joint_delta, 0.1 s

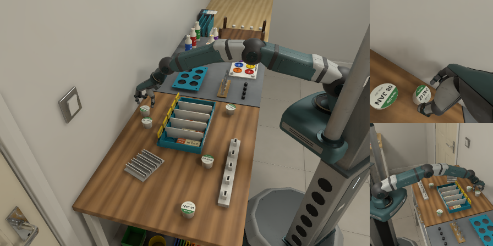R joints -42 69 44 30 11, 632 542 64, -7 9 -99, 83 55 -1, 38, tips 15 11 124, 15 83 125, 6 43 74. Torso joints 667. Base. Camera -370 969 866, 63 -41 -65, -55 -83 -1

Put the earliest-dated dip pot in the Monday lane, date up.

R499512481501505501t500500500i500500500m500500500
